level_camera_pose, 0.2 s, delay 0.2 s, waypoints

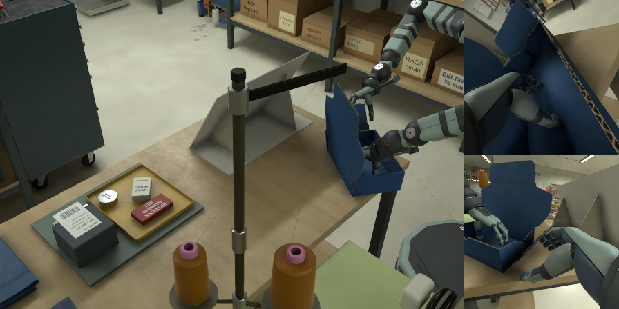R 422 916 1383, -4 63 -78, -94 -28 -18, 67, tips 12 0 105, 17 80 106, 3 79 105, -10 79 102. L 399 974 1166, -2 100 -1, 43 0 -90, 72, tips 12 1 105, 17 -82 106, 4 -85 105, -11 -84 102. Base. Camera 1808, -1 61 79, 100 1 0
R606729596496563422406472482067t500500500i500500500m500500500r500500500 L600743541498600499543500410072t500500500i500500500m500500500r500500500 B500500500

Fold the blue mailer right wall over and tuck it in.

R607728586468557424410458507075t500498500i501505499m500504500r500504500 L601749540499600500543500410072t500501500m500500501r500501500
